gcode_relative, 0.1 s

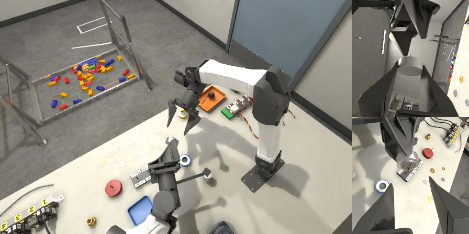R 345 -84 201, -18 78 -59, 67 54 51, 67. L 307 -38 190, 89 -42 17, 20 2 -98, 44. Camera 68 84 752, 48 -29 -83, -60 -80 -7

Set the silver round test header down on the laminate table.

T1 G91 G1 X0.1 Y0.8 Z-0.2 A0.1 B-0.1 C-0.2 S67.3
T2 G91 G1 X0.0 Y0.0 Z0.0 A0.0 B0.0 C0.0 S34.0
